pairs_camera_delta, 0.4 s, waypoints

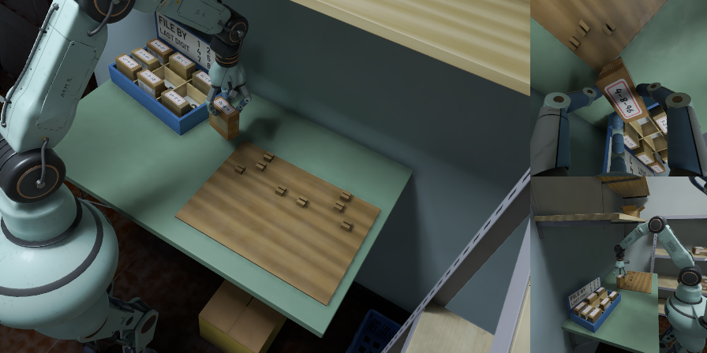R -105 -195 1285, -7 63 77, -95 -28 14, 52, tips 0 -33 146, 32 18 147, -28 14 146. Base. Camera 1047, 8 -63 -78

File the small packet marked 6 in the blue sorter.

position x=-69 y=-84 z=+58 rotation rx=+0.3 ry=-2.9 rz=-3.1 grip=-15 thumb thumb_x=+0 thumb_y=+5 thumb_z=-2 index index_x=-11 index_y=-7 index_z=-3 middle middle_x=+8 middle_y=-1 middle_z=-2 | base forward=+0 left=+0 turn_left=+0.0
